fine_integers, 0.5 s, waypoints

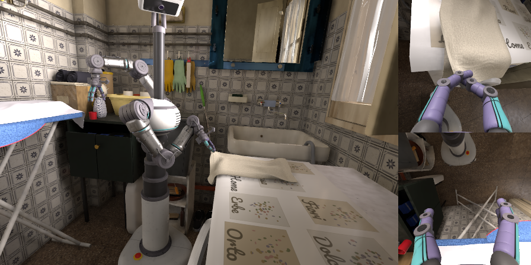R 271 53 244, 0 0 -100, 0 100 0, 83, tips 0 -50 96, 8 49 97, -8 49 97. L -306 63 37, -64 39 -66, 25 92 29, 0, tips 0 -2 92, 8 5 93, -8 -8 97. Camera -350 893 316, 13 -96 -23, -99 -15 5
27056,5296,24433,2,31401,3,8320,0,-4983,9610,760,4899,9687,-760,4899,9687,-30560,6303,3730,-1637,-23343,-4812,0,0,-169,9217,760,521,9342,-760,-845,9734

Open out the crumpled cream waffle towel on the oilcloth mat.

27058,5300,24409,3,31400,4,8320,0,-4982,9610,760,4898,9687,-760,4898,9687,-30313,5417,1895,-1332,-23736,-4375,0,0,-357,9147,760,524,9277,-760,119,9296
